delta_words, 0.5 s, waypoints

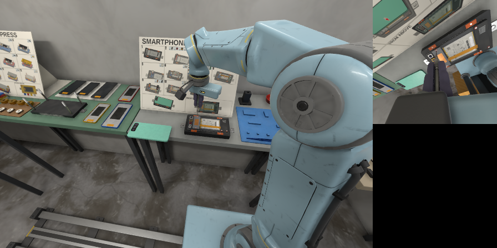R 42 327 429, 1 100 1, 88 0 -47, 7. Base. Head 8 46. Camera 426, 0 72 70, 100 0 0

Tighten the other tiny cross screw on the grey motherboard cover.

R right 3 down 6 away 1 cw 59 close 6 B500500500
